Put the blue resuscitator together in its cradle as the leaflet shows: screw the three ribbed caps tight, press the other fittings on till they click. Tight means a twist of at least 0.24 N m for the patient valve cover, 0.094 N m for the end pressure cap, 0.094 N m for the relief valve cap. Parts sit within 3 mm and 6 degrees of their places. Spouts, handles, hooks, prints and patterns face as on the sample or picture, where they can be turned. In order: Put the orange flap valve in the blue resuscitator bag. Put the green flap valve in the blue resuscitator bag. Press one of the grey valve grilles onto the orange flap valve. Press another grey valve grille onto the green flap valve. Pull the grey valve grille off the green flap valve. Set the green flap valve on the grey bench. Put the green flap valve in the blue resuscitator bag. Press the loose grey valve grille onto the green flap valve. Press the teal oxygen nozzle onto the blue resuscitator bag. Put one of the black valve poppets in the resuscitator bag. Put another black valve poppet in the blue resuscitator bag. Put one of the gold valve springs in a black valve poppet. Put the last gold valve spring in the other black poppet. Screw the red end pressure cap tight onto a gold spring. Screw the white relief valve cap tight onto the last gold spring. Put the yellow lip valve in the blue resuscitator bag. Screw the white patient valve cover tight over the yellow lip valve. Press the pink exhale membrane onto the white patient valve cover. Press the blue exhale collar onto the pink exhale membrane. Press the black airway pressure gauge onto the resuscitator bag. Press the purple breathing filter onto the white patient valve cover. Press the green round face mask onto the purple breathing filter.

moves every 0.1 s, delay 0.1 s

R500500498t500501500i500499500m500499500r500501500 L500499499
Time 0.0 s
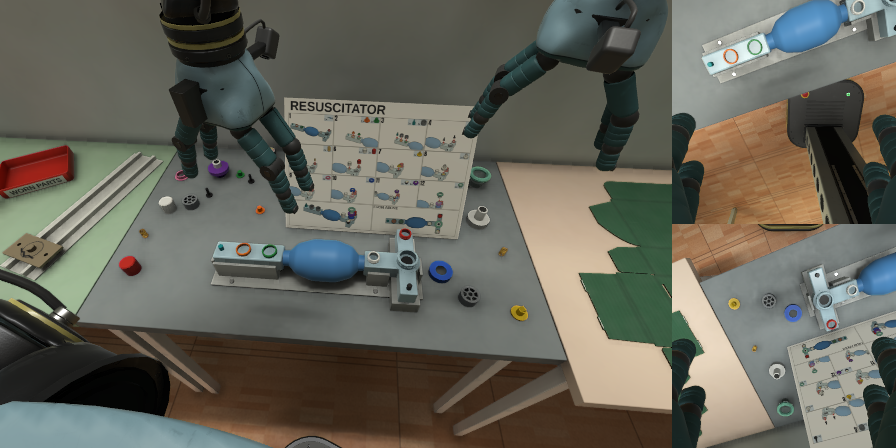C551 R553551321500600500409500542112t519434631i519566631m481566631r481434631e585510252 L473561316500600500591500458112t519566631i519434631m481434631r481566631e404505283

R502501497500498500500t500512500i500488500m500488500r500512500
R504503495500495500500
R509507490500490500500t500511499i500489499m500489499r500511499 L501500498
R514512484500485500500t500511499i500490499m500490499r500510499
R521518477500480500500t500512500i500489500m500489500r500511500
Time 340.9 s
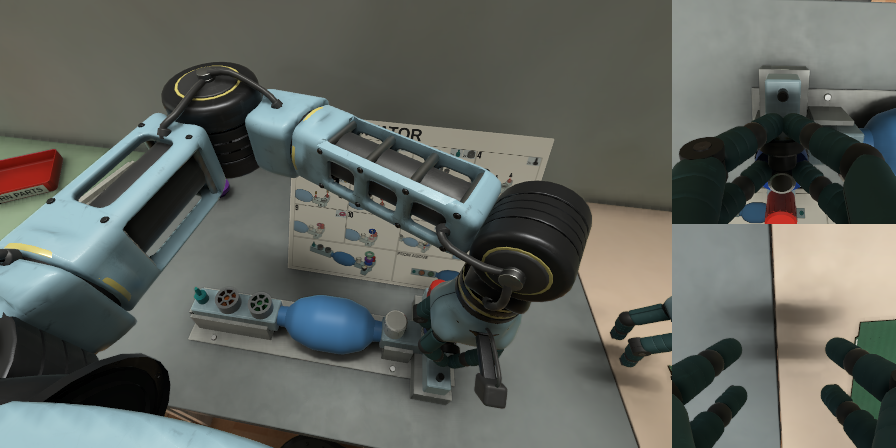C551 R607613284500600500598500481054t519465631i519535631m481534631r481465631e623549209 L534602282499600500401499515000t519506632i519493633m481484631r481513631e468548321

Lt500488494i500519490m500515493r500485493
Lt500480488i500530481m500527485r500473485
Lt500481489i500528482m500525487r500475487
L499499500t500479487i500532478m500527484r500475484
L499497501t499480488i500531479m500526486r500477486
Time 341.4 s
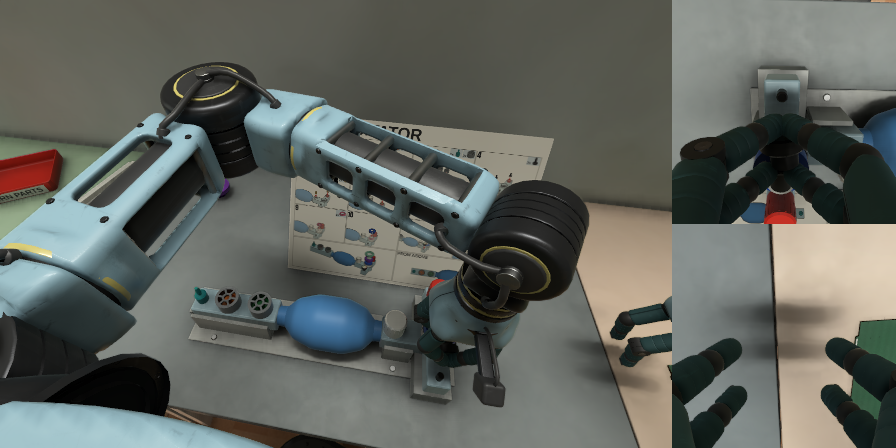C551 R607613284500600500598500481054t519465631i519535631m481534631r481465631e623550209 L533602282499600500401499515000t519504631i519494632m481488630r481507629e468548321

L499492501t499483490i500527483m500521489r500483490
L501486501500497499500t499482490i500528482m500521489r500483490
L503479501500492499500t499481489i500529480r500482489
L506479501501485499500i500531479m500520488r500483489e503486498
L509485501501477498500t499480488m500521487r500482489
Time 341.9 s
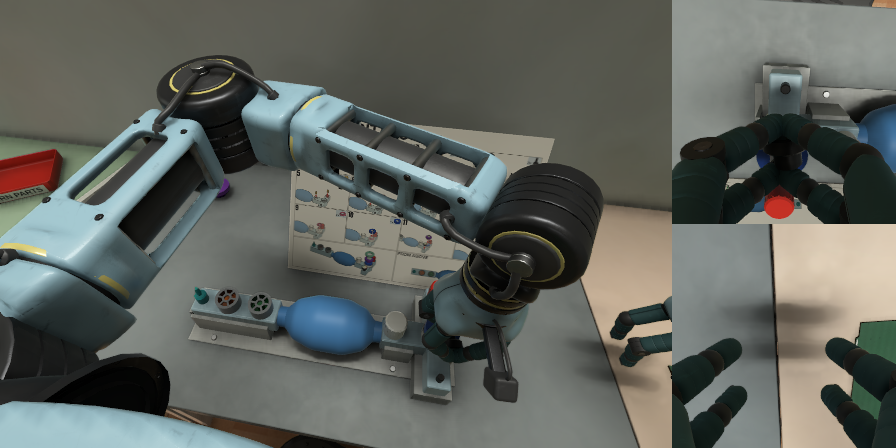C551 R607613284500600500598500481054t519465631i519535631m481534631r481465631e623550209 L534598283500600500401500510000t519504631i519494632m481492628r481503627e468546321

L511493501502472498500t499479487i500532478m500523486r500481488
L512499502501469497500i500533477r500480487
L512500502501469497500t499478486i500534475m500525484r500479486
L512500502501469497500i500535474r500478485
L512500501501469497500t499477485i500536473m500526482r500478484
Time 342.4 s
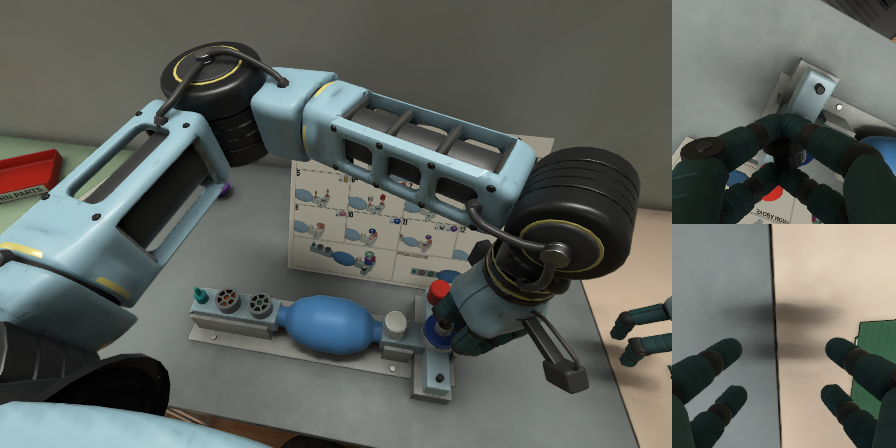C551 R607613284500600500598500481054t519465631i519535631m481534631r481465631e623549209 L539595284502600502405503469000t519504631i519494632m481492628r481502627e471543319

L512500501501468496500t499476484i500536472m500527481r500477483
L512500502500468496500i500537471m500528481r500476483
L512500502500469496500t499475483i500538470m500529480r500475482
L512501502500469496500i500539469m500530479r500475481
L513501502500469496500t499474482i500540468m500531478r500474480
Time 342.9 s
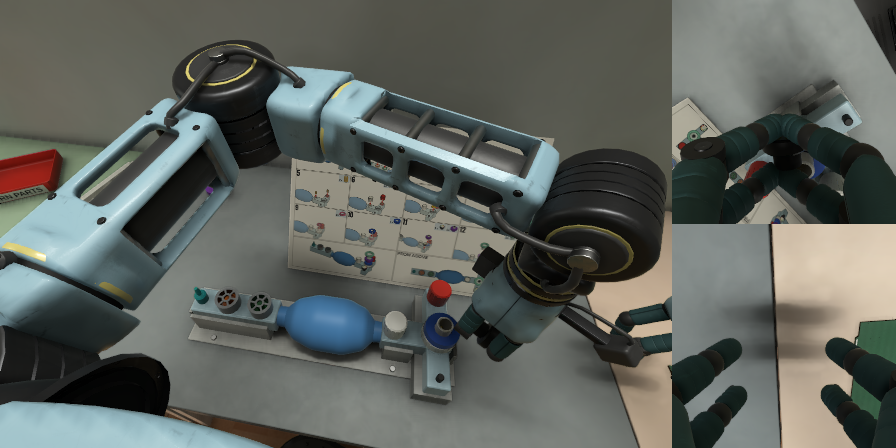C551 R607613284500600500598500481054t519465631i519535631m481534631r481465631e623549209 L545595285505600505429507430000t519504630i519494632m481492628r481502626e474542318

L513500501500469495500t499473481i500540466m500532477r500473479
L512500501500469495500i500541465m500532476r500472478
L512500502499469495500t499472480i500542464m500533475r500472477
L512500502499469495500t499472479i500542462m500534473r500471476
L512500502499469495500t499471478i500543461m500535472r500470475
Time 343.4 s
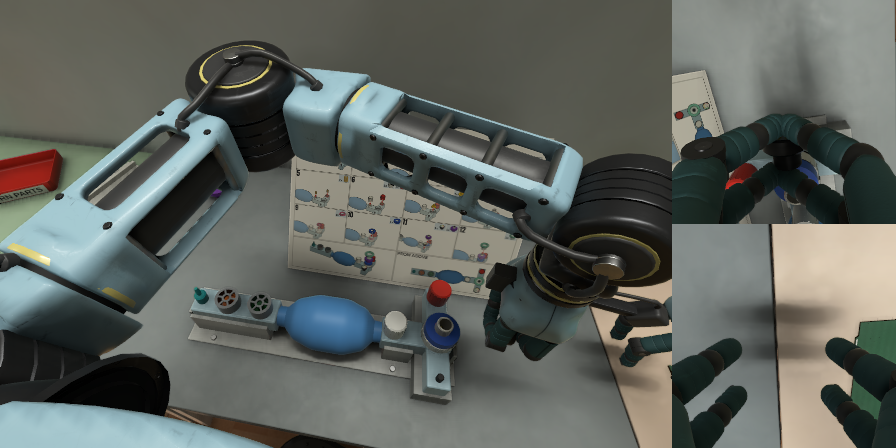C551 R607613284500600500598500481054t519465631i519535631m481534631r481465631e623549209 L551596286509599507469509405000t519504630i519495632m481492628r481502626e478541316

L512500502499469495500i500543460m500535471r500470474
L512500501499469494500t499470478i500544459r500469473
L512501502498469494500m500536470
L512506501499470492500
L513515501501472489500
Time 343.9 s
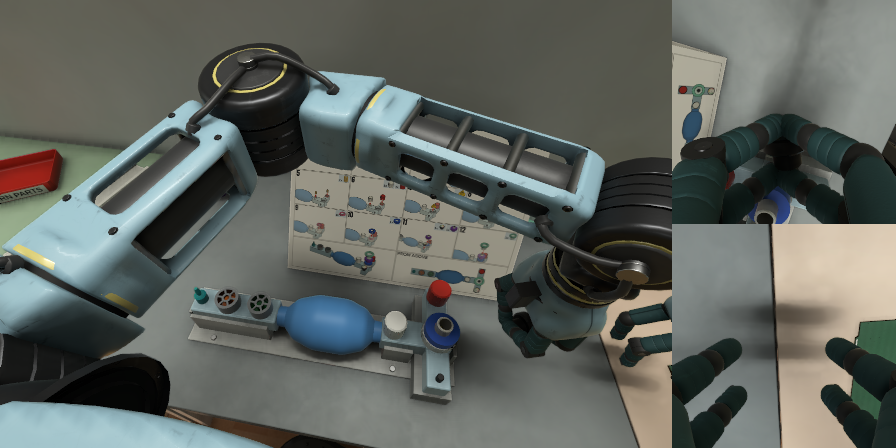C551 R607613284500600500598500481054t519465631i519535631m481534631r481465631e622549209 L557596287512599510515508401000t519503630i519494632m481492628r481502626e481541314

L512524501504476486500
L511531501506480484500
L510535500507483483500
L510536500507485482500
L510536500507486482500
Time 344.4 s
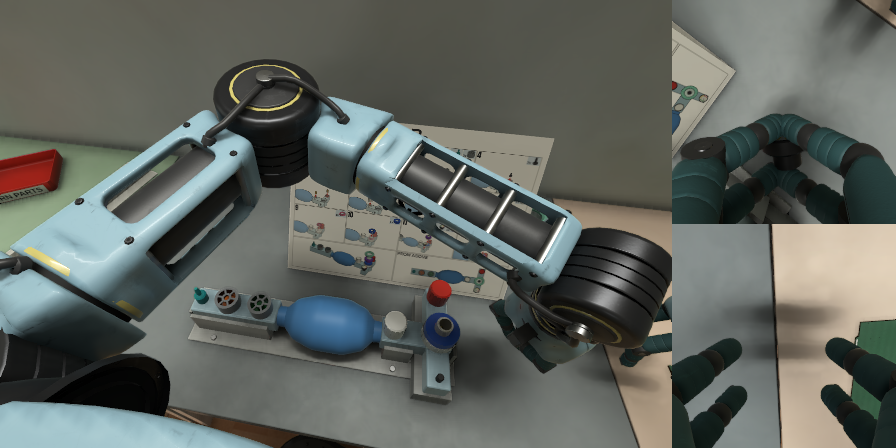C551 R607613284500600500598500481054t519465631i519535631m481534631r481465631e623549209 L563608288527594522548507412000t519503630i519494632m481492628r481502626e483544314

L509536500507487482500
L508532500506489484500
L505525499504491487500
L503515498502495491500
L501507499
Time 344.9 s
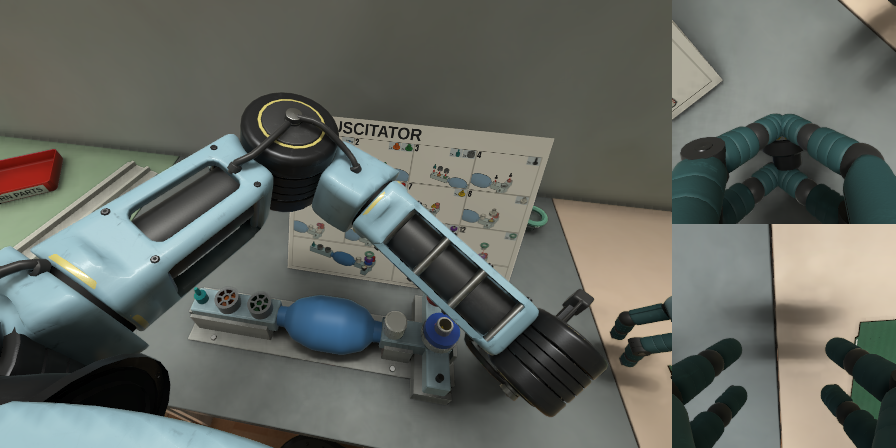C551 R607613284500600500598500481054t519465631i519535631m481534631r481465631e622549209 L567621288542583536563501423000t519503630i519494632m481492628r481502626e485552312

Lt499474482i500540467m500531477r500475480
Lt499478486i500535474m500526483r500479485
hold
hold
L498503500
L498506500
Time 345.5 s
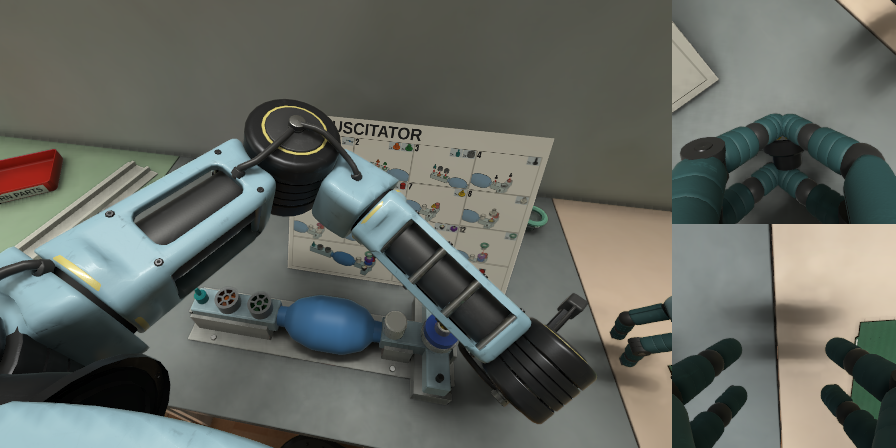C551 R607613284500600500598500481054t519465631i519535631m481534631r481465631e622549209 L568622288544582536564500423000t519504630i519494632m481492629r481502626e486553312

L499508500
L499507500m500526483r500480485
L499505499500499499500t500489493i500522485m500516491r500490494
Lt500511500i500496497m500494500r500512503
L499500499t499526501i500475500m500478503r500528505
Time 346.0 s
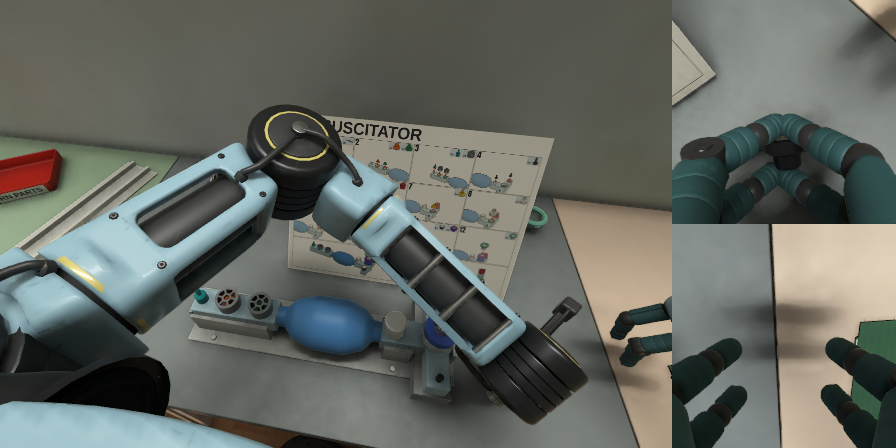C551 R607613284500600500598500481054t519465631i519535631m481534631r481465631e622549209 L568625288544582537564500423000t519504630i519495631m481492628r481502627e486555312

Lt499526501i500473501m500476503r500529504
Lt499521500i500478501r500527502
Lt500512499m500486501r500519500
Lt500507499m500490500r500514499
Lm500492500r500508499
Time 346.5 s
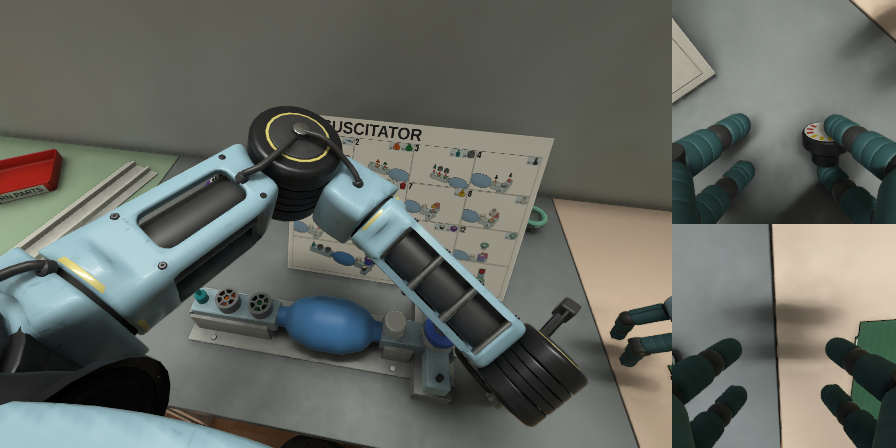C551 R607613284500600500598500481054t519465631i519535631m481534631r481465631e623550209 L568625288544582537565499424050t518535631i519469631m481470631r481534631e486555312

Lt500495500i500507499m500506499r500492499
Lt500482498i500523494m500525494r500472495
Lt500471493i500539484m500542484r500455486
Lt500470489i500537481m500540480r500456480
Lt500487495i500514493m500516493r500481492
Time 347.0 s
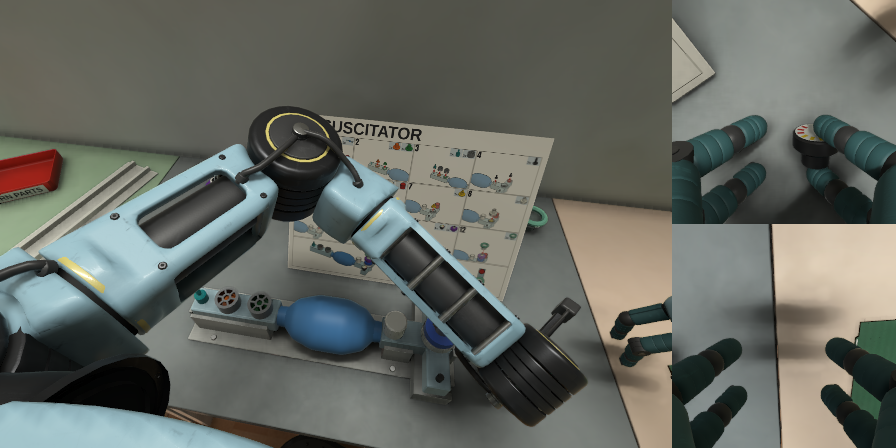C551 R607613284500600500598500481054t519465631i519535631m481534631r481465631e622549209 L568625288544582537565499424017t519521628i519488626m481487626r481516627e486555312

Lt500495501i500506500m500509499r500492499
Lt500501504i500499505m500501504r500500503
L499499499500501500500t500505504i500493506m500495505r500506504
Lt500504503i500494505m500496504r500504503
Lt500511502i500485504m500487504r500514503
